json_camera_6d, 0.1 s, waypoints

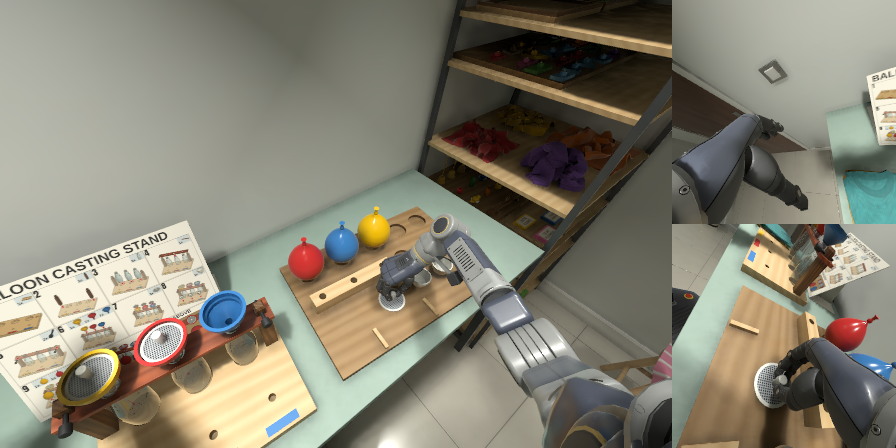R 156 190 802, 0 71 70, -98 13 -14, 8, tips 15 35 124, 24 58 125, 7 57 125, -10 40 62, -21 39 56. L -693 246 180, 0 71 70, 87 34 -35, 96, tips 15 12 123, 21 -106 124, 4 -106 125, -13 -107 122, -28 -104 102. Base. Camera 1547, 0 -71 -70
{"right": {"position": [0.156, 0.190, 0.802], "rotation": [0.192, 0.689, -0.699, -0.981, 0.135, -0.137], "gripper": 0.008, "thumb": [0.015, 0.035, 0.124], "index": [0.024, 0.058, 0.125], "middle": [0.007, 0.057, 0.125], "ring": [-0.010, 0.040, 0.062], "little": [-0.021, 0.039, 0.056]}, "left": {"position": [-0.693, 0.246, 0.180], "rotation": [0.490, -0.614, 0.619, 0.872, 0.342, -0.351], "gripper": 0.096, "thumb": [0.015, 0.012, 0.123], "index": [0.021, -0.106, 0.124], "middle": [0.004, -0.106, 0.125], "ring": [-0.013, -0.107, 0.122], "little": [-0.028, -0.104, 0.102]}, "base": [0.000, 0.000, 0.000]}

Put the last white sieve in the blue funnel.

{"right": {"position": [0.122, 0.163, 0.756], "rotation": [0.192, 0.689, -0.699, -0.981, 0.134, -0.137], "gripper": 0.000, "thumb": [0.016, 0.044, 0.121], "index": [0.023, 0.052, 0.123], "middle": [0.006, 0.054, 0.123], "ring": [-0.010, 0.041, 0.057], "little": [-0.021, 0.039, 0.053]}, "left": {"position": [-0.694, 0.247, 0.180], "rotation": [0.491, -0.616, 0.616, 0.871, 0.342, -0.352], "gripper": 0.096, "thumb": [0.015, 0.012, 0.123], "index": [0.021, -0.106, 0.124], "middle": [0.004, -0.106, 0.125], "ring": [-0.013, -0.107, 0.122], "little": [-0.028, -0.104, 0.102]}, "base": [0.000, 0.000, -0.001]}
